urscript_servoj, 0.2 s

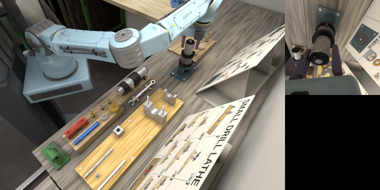R joints 50 80 98 71 142 -125 10, 652 -191 157, 0 1 -100, 84 -54 -1, 47. Torso joints 496. Base. Camera 254 -739 636, 17 60 -78, 95 -30 -2
servoj([0.8731, 1.3928, 1.7103, 1.2460, 2.4798, -2.1878, 0.1669])
rq_move(88)
set_torso([0.496])
set_base([0.000, 0.000, 0.0000])

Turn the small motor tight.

servoj([0.8380, 1.4614, 1.8247, 1.2449, 2.4734, -2.3409, -0.2166])
